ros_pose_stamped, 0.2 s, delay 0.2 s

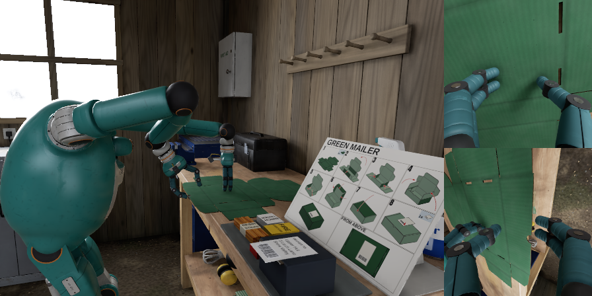R 403 -109 46, 56 0 -83, -83 -1 -56, 53, tips 0 -35 146, 12 35 146, -12 35 146. L 581 -16 19, 0 -1 -100, 25 97 -1, 58, tips 0 38 146, 12 -37 146, -12 -37 146. Base. Camera 187 -1156 375, 31 94 -16, 95 -31 1
right_pose: {position: {x: 0.4032, y: -0.1087, z: 0.0456}, orientation: {x: -0.680, y: 0.672, z: -0.207, w: 0.206}}
right_gripper: {position: 0.0529}
right_thumb: {thumb_x: 0.0000, thumb_y: -0.0355, thumb_z: 0.1456}
right_index: {index_x: 0.0115, index_y: 0.0345, index_z: 0.1464}
right_middle: {middle_x: -0.0115, middle_y: 0.0345, middle_z: 0.1464}
left_pose: {position: {x: 0.5808, y: -0.0165, z: 0.0194}, orientation: {x: 0.128, y: 0.992, z: -0.003, w: 0.001}}
left_gripper: {position: 0.0579}
left_thumb: {thumb_x: 0.0000, thumb_y: 0.0381, thumb_z: 0.1457}
left_index: {index_x: 0.0115, index_y: -0.0369, index_z: 0.1464}
left_middle: {middle_x: -0.0115, middle_y: -0.0369, middle_z: 0.1465}
base: {forward: 0.0000, left: 0.0000, turn_left: 0.000}

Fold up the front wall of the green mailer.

right_pose: {position: {x: 0.4100, y: -0.1080, z: 0.0044}, orientation: {x: -0.679, y: 0.673, z: -0.206, w: 0.210}}
right_gripper: {position: 0.0532}
right_thumb: {thumb_x: 0.0000, thumb_y: -0.0357, thumb_z: 0.1457}
right_index: {index_x: 0.0115, index_y: 0.0340, index_z: 0.1470}
right_middle: {middle_x: -0.0115, middle_y: 0.0340, middle_z: 0.1470}
left_pose: {position: {x: 0.5808, y: -0.0165, z: 0.0105}, orientation: {x: 0.128, y: 0.992, z: -0.005, w: -0.001}}
left_gripper: {position: 0.0581}
left_thumb: {thumb_x: 0.0000, thumb_y: 0.0367, thumb_z: 0.1461}
left_index: {index_x: 0.0115, index_y: -0.0384, index_z: 0.1470}
left_middle: {middle_x: -0.0115, middle_y: -0.0386, middle_z: 0.1473}
base: {forward: -0.0001, left: -0.0001, turn_left: 0.000}
